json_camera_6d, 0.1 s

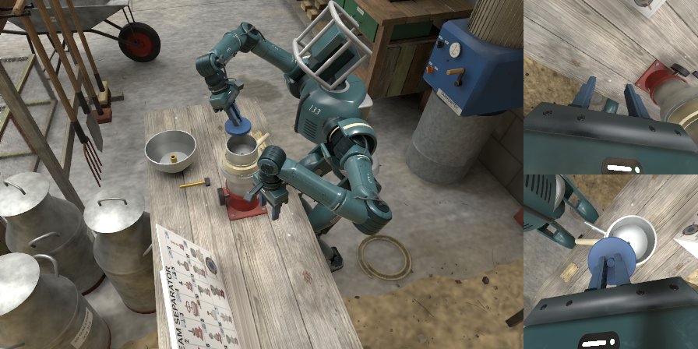R -81 -181 1208, 39 73 57, -35 69 -64, 15. L 22 104 1077, -2 68 74, -56 -62 55, 52. Base. Camera 1854, 1 -68 -74
{"right": {"position": [-0.081, -0.181, 1.208], "rotation": [0.854, -0.049, -0.518, -0.348, 0.687, -0.639], "gripper": 0.015}, "left": {"position": [0.022, 0.104, 1.077], "rotation": [-0.826, 0.405, -0.392, -0.563, -0.616, 0.551], "gripper": 0.052}, "base": [0.000, 0.000, 0.000]}

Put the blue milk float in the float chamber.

{"right": {"position": [-0.075, -0.150, 1.181], "rotation": [0.802, 0.030, -0.597, -0.474, 0.641, -0.604], "gripper": 0.000}, "left": {"position": [0.022, 0.104, 1.077], "rotation": [-0.826, 0.405, -0.392, -0.563, -0.617, 0.550], "gripper": 0.052}, "base": [0.000, 0.000, 0.000]}
